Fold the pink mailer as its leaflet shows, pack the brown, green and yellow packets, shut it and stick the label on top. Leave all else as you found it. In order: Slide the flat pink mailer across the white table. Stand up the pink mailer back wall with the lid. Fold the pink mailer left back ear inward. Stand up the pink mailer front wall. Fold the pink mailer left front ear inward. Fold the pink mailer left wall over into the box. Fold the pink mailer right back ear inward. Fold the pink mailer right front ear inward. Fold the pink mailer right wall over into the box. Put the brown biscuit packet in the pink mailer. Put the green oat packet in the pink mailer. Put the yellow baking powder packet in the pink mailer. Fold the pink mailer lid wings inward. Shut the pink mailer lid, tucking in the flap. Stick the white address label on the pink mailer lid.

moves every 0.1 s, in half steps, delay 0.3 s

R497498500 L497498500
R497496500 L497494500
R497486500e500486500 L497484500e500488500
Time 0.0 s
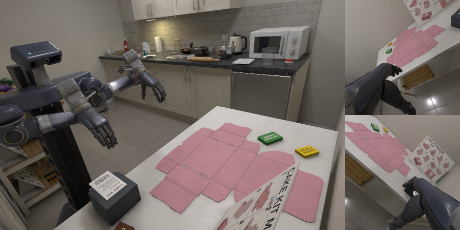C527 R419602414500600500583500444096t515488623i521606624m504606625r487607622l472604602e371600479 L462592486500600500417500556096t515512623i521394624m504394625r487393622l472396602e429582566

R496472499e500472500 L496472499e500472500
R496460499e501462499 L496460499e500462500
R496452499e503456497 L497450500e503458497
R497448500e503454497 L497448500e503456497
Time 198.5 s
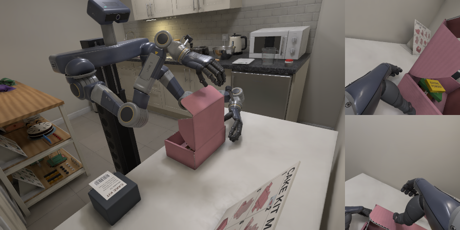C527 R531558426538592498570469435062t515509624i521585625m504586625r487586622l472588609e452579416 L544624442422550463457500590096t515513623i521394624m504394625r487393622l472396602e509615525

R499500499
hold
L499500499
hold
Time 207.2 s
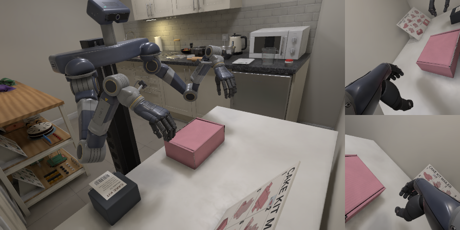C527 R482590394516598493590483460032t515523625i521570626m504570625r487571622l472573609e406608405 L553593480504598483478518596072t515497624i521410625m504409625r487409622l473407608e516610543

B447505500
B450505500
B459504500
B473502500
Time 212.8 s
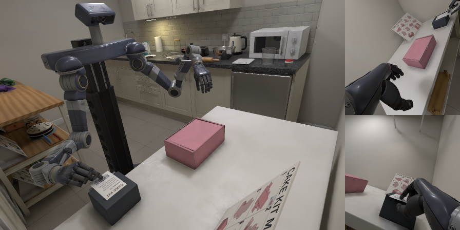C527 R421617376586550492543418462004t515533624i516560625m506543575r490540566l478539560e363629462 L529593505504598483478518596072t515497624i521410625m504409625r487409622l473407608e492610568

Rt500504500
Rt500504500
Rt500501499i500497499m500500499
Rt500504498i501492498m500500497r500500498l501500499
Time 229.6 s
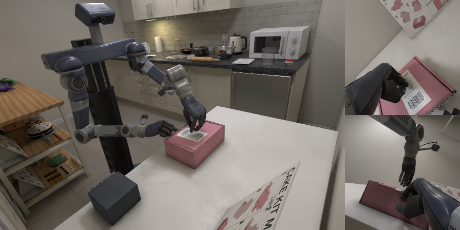C527 R489621443586550488542418461006t515532624i515562626m506544574r490540566l478539560e361632483 L510607425493599509436489576000t511461622i522451625m503448626r487449622l472447609e487585514

L504528499
Ri500501499 L487522513t501498501
Ri500500501 L468520530t501497500i500498500
L458522540t501497500m500499500e509546534
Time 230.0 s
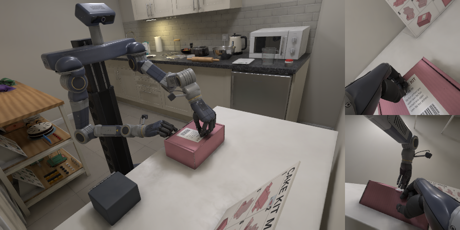C527 R489621443586550488542418461006t515532624i515562625m506544574r490540566l478539560e361632483 L518611422493599508436490576000t513463623i522451625m503450625r487449622l472447609e487580511

Ri500499500 L455522546t501496500
L453522546
L453522546t502495499i499501500m501501500
L453522546
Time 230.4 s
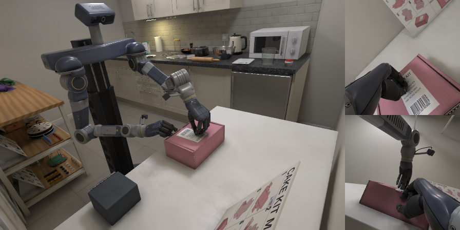C527 R489621444586549488542418461006t515532624i515563626m506544574r490540566l478539560e361632483 L512611427495600506436492577000t513461624i521451625m504450625r487449622l472447609e488586516

L454522545i500503500
L465520533
L482514519
L492510509
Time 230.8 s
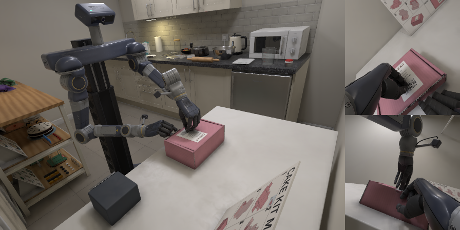C527 R489621444586549488542418461006t515532624i515562625m506544574r490540566l478539560e361632482 L502611436495600505436492577000t514459624i521449625m504449625r487449622l472447609e488595522

L494504506
L494500506i500501500
L496496504
L497494503
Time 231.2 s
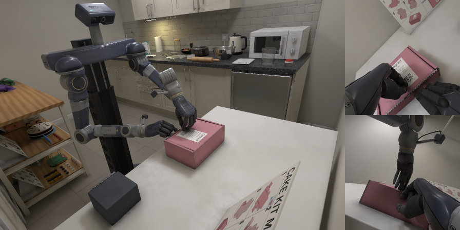C527 R489622443586550488542418461006t515532624i515562625m506544574r490540566l478539560e361632482 L500612438494600507436491576000t514460624i521451625m504450625r487449622l472447609e487597523

Li499502499
hold
hold
hold
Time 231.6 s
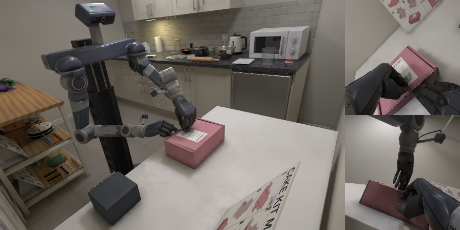C527 R489621444586550488542418461006t515532624i515562625m506544574r490540566l478539560e361632482 L499611439493599508436490576000t514459624i522450626m504450625r487449622l472447609e488597523

R490468507 L502460507
R483438512t500495500i499505500 L507426513i500502499r500499500
R476432502t500486500i499514500e479490435 L522432532497506497500t501502500i500496501m499495501r500494500l499495501e527474512
R474440483e478486423 L538456556493512496500t500514501i500486502m499488501r500485501l499487501
R473446465t500492500i500508500e478478420 L551470571491514494500t500521500i501480500m500478500r500482500l500479500
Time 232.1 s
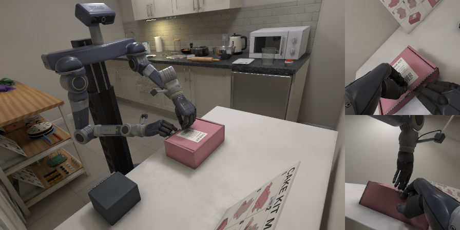C527 R488619444586549488542418461006t515532624i515562625m506544574r490540566l478539560e361632481 L500608439493599508436490576000t514459624i521450625m504450625r487449622l472447609e488595522

R470454451 L556476577493516496500t501519500i500485499m500483499r500482499l501485500
R467458445 L558478578493516496500i500487498m500487499l501491499
R467458445 L556478577491516494500i499493500l501495499
R468458444 L556478577491516494500m500497500r500498500
